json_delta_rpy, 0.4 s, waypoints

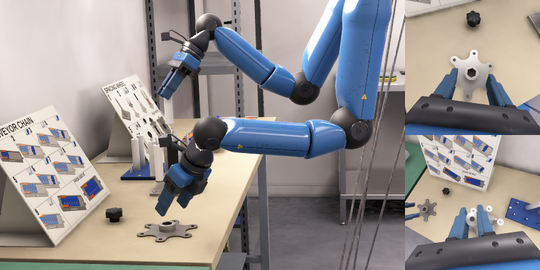R 615 -51 287, 54 33 -78, 54 -84 1, 22. L 524 284 70, 50 -30 -81, -51 -86 0, 61. Base. Camera 145 1691 517, 20 -96 -19, -98 -20 -5

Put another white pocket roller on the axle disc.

{"right": {"position": {"x": -31.9, "y": 28.8, "z": -36.3}, "rotation": {"roll": 0.3, "pitch": 0.3, "yaw": 5.4}, "grip": 0.11}, "left": {"position": {"x": 0.0, "y": -0.3, "z": 0.3}}, "base": {"forward": 0.1, "left": 0.0, "turn_left": 0.0}}
